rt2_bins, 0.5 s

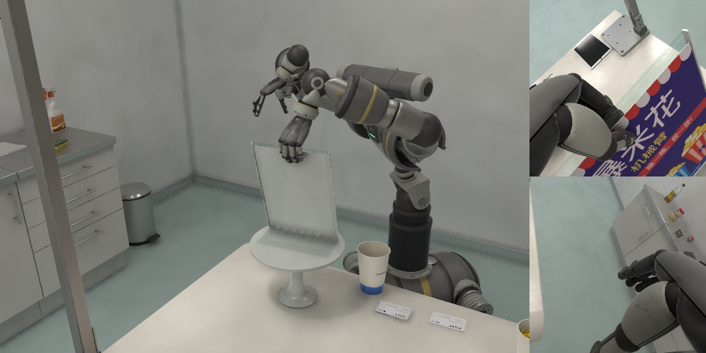R 575 13 473, 0 0 -100, 100 0 0, 81, tips 13 -10 103, 18 89 104, 3 90 105, -11 90 102, -24 88 86. L 614 416 462, -9 -28 -95, -78 -58 25, 0, tips 15 -33 104, 17 -46 106, 5 -43 105, -10 -40 102, -23 -39 91. Camera 919 1627 930, -18 -91 -38, -98 20 -4

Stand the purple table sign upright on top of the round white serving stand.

0 128 128 128 128 128 128 0 128 128 128 128 128 128 128 128 128 128 128 128 128 128 128 128 128 127 128 128 128 245 132 157 145 129 107 139 129 118 132 128 123 130 128 126 128
